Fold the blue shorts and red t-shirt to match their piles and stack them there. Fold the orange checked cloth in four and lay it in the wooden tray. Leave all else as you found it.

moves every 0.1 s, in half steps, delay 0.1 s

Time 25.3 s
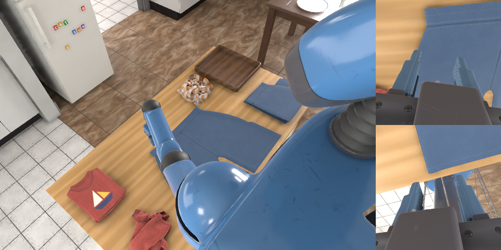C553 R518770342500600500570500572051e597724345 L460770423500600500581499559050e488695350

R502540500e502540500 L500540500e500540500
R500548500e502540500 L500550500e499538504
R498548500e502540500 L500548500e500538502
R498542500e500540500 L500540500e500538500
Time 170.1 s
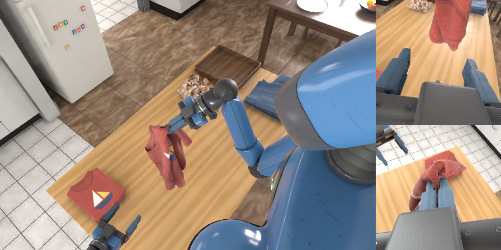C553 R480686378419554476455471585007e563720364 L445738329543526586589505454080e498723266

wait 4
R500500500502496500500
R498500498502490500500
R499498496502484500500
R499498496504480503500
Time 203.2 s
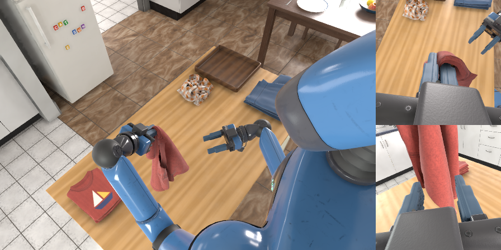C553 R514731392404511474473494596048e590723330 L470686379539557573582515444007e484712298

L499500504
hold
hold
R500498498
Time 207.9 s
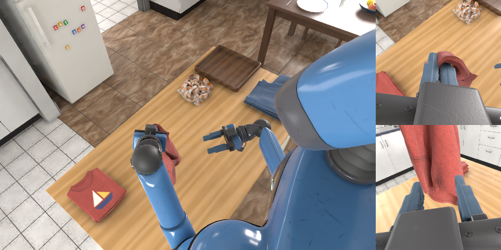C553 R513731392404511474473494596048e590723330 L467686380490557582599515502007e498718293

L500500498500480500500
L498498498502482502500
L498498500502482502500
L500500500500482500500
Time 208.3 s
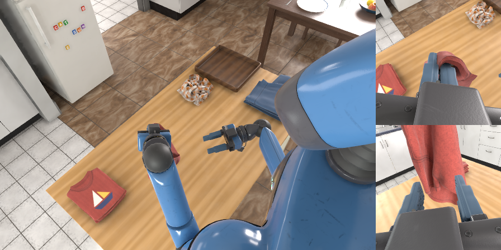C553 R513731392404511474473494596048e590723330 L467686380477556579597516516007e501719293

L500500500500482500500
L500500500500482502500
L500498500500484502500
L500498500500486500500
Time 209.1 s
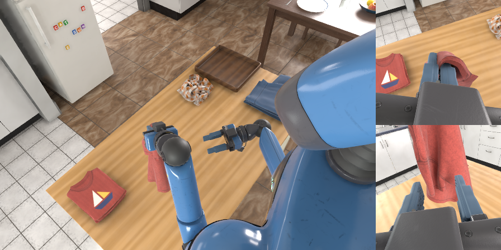C553 R513731392404511474473494596048e590723330 L467686380458556571590517540007e506719295

L500500500498490498500
L498500500499488496500
L498500500498488498500
L500498500498488498500
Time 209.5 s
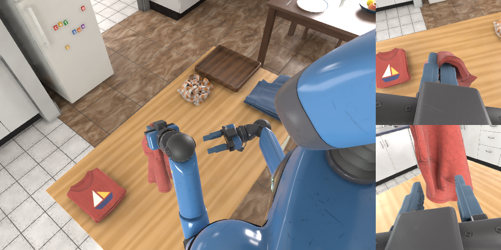C553 R514731392404511474473494596048e590723330 L466686380453558566586515548007e506718297

L500498498500488498500
L500500498500488498500
L500500500498488498500
L498498500498490500500
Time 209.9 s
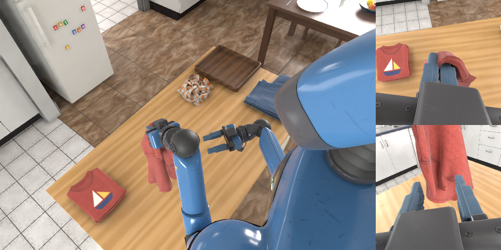C553 R513731392404511474473494596048e590723330 L466686380448559562582514556007e507717299

L498498500500490500500
L500500500500488500500
L500500500500488500500
L500498498500488500500
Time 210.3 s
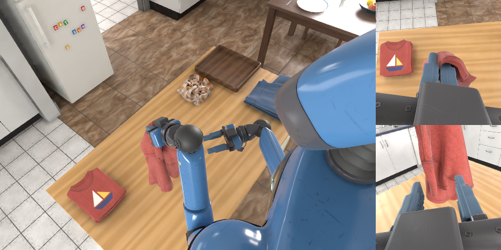C553 R513731392404511474473494596048e590723330 L466686380443560556577514563007e508716301

L500498498500488500500
L500500500500488500500
L498500500500488500500
L500498500500488500500
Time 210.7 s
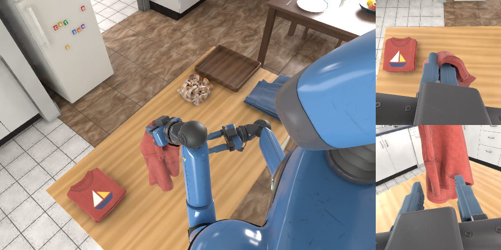C553 R514731392404511474473494596048e590723330 L466686380438560551571514569007e510715303

L500498500500488502500
L500500500500488502500
L500500500500488502500
L500500498500490502500
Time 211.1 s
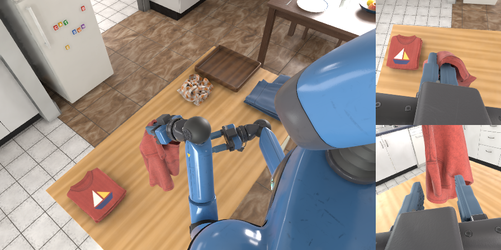C553 R513731392404511474473494596048e590723330 L466686380433559545564514576007e511714305

L500498498502490502500
L498498500501488504500
L498498500501488504500
L500500500502492502500
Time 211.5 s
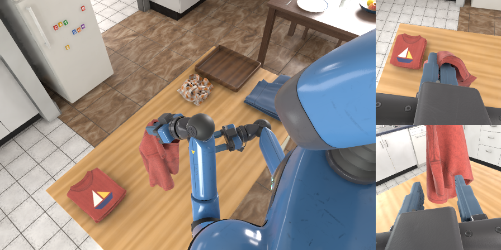C553 R513731392404511474473494596048e590723330 L465686379428558539557515581007e512714306

L500500500500494502500
hold
hold
hold
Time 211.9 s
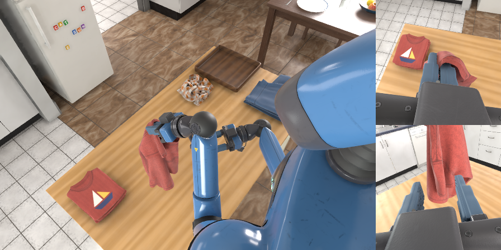C553 R514731392404511474473494596048e590723330 L465686380426557536552516584007e513713307

hold
hold
hold
hold
hold
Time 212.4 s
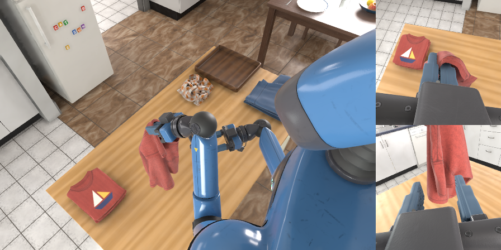C553 R513731392404511474473494596048e590723330 L465686380426557536552516584007e513713307

hold
hold
L500500500
hold
hold
hold
hold
hold
L500498500
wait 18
R492502497498500502497
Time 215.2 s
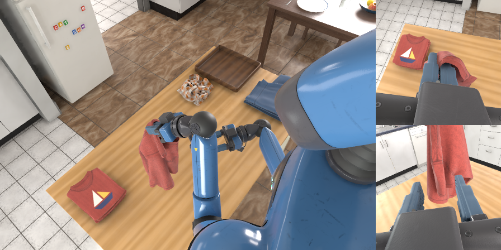C553 R513731392404511474473494596048e590723330 L465686380426557536552516584007e513713307

R483504493
R475504490498500502500
R469504490497502504500
R465504489497502506500
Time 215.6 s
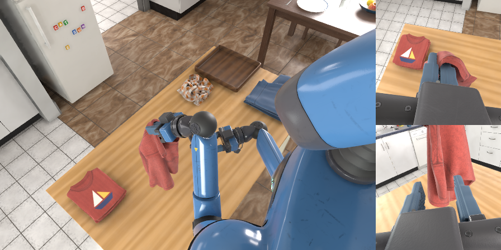C553 R509732390404509474473495596045e591723330 L465686380426557536552516584007e513713307

R465504489497500504497
R465504489497500504500
R465504489495500503500
R465504489
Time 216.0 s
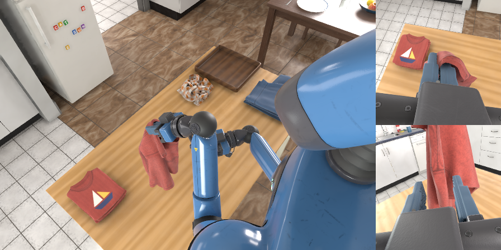C553 R501733388404505474474496596042e592723331 L465686380426557536552516584007e513713307

R465502489498502502500
R465502489497502504500
R465502489497500504500
R465500489498500502500
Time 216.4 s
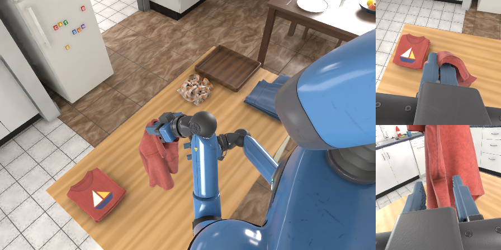C553 R493733385403502474474498597042e593724334 L465686380426557536552516584007e513713307

R465500489498500502500
R465500491498500502500
R467500491498500502500
R473500492
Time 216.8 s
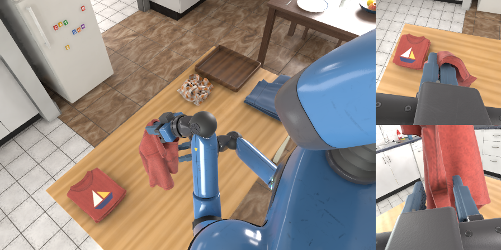C553 R485733383403501474474500597042e592724337 L465686380426557536552516584007e513713307

R481500493
R490498497
hold
hold
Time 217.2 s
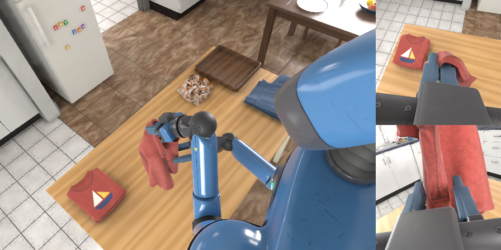C553 R481733382403500474474500597042e592724339 L465686380426557536552516584007e513713307

hold
hold
hold
R500502500
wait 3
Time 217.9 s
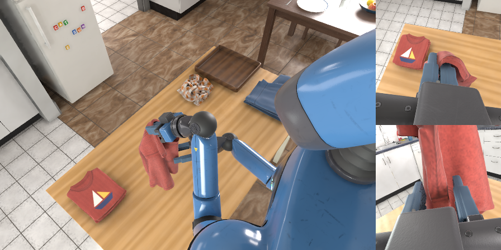C553 R481734382403500474474500597042e591724339 L465686380426557536552516584007e513713307

R500498500500500500486
hold
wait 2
R502500500
hold
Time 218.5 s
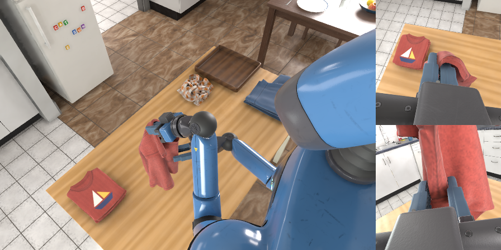C553 R481734382403500474474500597028e591724339 L465686380426557536552516584007e513713307

hold
R500500500500500500490
R500500500500500500490
R500498500500500500495
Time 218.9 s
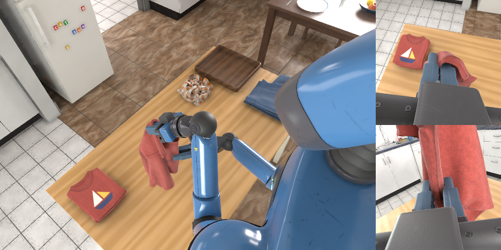C553 R481734383403500474474500597018e591724339 L465686380426557536552516584007e513713307

hold
R500500498
hold
hold
R500500500500500500493
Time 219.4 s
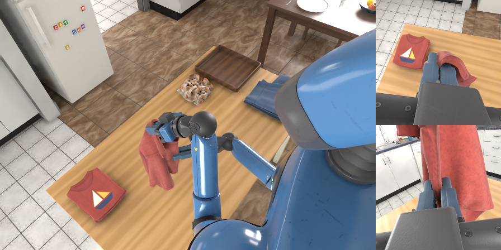C553 R481734382403500474474500597013e592724339 L465686380426557536552516584007e513713307

R500500500500500500493
hold
hold
hold
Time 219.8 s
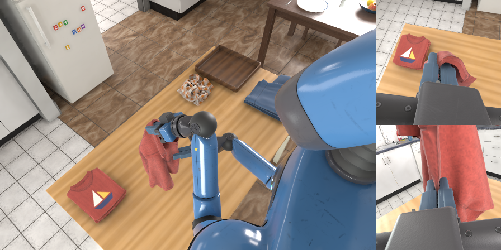C553 R481734383403500474474500597006e592724339 L465686380426557536552516584007e513713307

R500498500500500500490
R500498500
hold
hold
